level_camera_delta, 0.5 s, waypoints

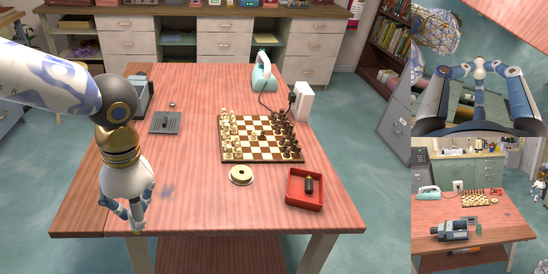R -128 448 337, -1 100 1, 100 1 -4, 17, tips 0 -17 145, 14 8 145, -15 8 145. Base. Camera 637, 1 61 79, 100 -2 0

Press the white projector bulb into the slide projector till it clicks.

R499500501500500500506t500529481i466478470m533478471 B463538500
